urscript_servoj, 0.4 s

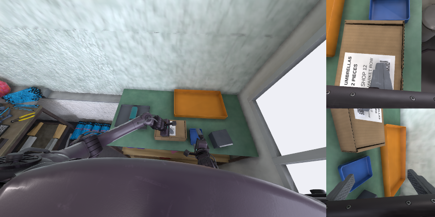R joints -10 47 -65 108 50 -26 -55, 370 -180 169, 82 5 -57, 57 3 82, 110. L joints 24 21 -59 74 -40 -28 7, 429 -18 94, 15 -46 -87, -99 -5 -14, 0. Torso joints 938. Base. Head 6 57. Camera 121 7 875, 54 6 -84, 11 -99 0
servoj([-0.1806, 0.8237, -1.1386, 1.8770, 0.8698, -0.4593, -0.9622]) # right
rq_move(0) # right
servoj([0.4128, 0.3740, -1.0215, 1.2994, -0.7018, -0.4870, 0.1279]) # left
rq_move(255) # left
set_torso([0.938])
set_base([0.000, 0.000, 0.0000])
set_head([0.1104, 0.9994])

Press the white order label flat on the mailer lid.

servoj([-0.1777, 0.8227, -1.1367, 1.8748, 0.8651, -0.4617, -0.9596]) # right
servoj([0.4138, 0.3751, -1.0190, 1.3028, -0.7075, -0.4888, 0.1312]) # left
rq_move(254) # left
set_base([0.000, 0.000, 0.0001])
set_head([0.1092, 0.9992])
